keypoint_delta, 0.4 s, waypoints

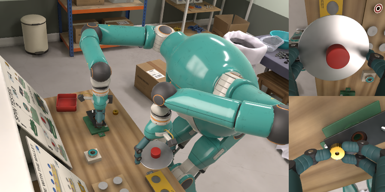R -102 753 887, 0 100 0, -8 0 100, 15, tips 0 -17 129, 12 16 131, -12 15 131. L 100 669 650, 0 100 0, -89 0 -46, 93, tips 0 58 146, 12 -53 147, -12 -51 147. Base. Camera 797, 6 56 82, 99 -10 0

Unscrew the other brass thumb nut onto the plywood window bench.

R499500500498500515503500486t500499500i500499500m500499500 L500500500514499507487499493t500484501i500514501m500507500
